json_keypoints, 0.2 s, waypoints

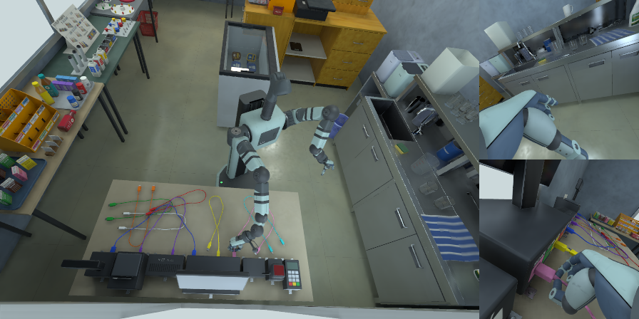R 602 -479 37, 35 -26 -90, -56 -83 2, 0, tips 12 32 89, 16 45 91, 5 38 53, -8 36 47. L 462 314 134, 42 0 -91, 0 -100 0, 61, tips 13 11 103, 13 -89 104, 5 -37 63, -8 -34 55. Base. Camera 754 -704 1336, -43 35 -83, 48 87 12
{"right": {"points": [559.4, -447.8, 144.4, 607.2, -471.1, 36.3, 596.0, -487.7, 36.8], "thumb": [11.6, 31.7, 89.0], "index": [15.8, 44.8, 91.4], "middle": [5.3, 37.6, 52.6], "ring": [-8.2, 36.0, 47.3]}, "left": {"points": [411.3, 314.6, 243.0, 461.9, 273.7, 134.3, 461.9, 354.5, 134.0], "thumb": [12.7, 10.6, 103.2], "index": [13.0, -88.8, 103.9], "middle": [5.4, -36.8, 62.6], "ring": [-8.0, -34.1, 55.3]}, "base": [0.0, 0.0, 0.000]}

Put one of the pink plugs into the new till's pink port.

{"right": {"points": [556.8, -446.2, 143.7, 604.8, -469.0, 35.6, 593.7, -485.7, 36.1], "thumb": [14.6, 32.7, 88.0], "index": [15.8, 42.8, 88.4], "middle": [5.3, 36.6, 56.6], "ring": [-8.2, 35.0, 50.3]}, "left": {"points": [412.1, 314.4, 242.6, 462.7, 273.3, 134.0, 462.7, 354.3, 133.6], "thumb": [12.6, 10.3, 103.3], "index": [13.4, -89.0, 104.2], "middle": [5.5, -36.7, 62.4], "ring": [-8.0, -34.1, 55.1]}, "base": [0.3, -0.2, 0.000]}
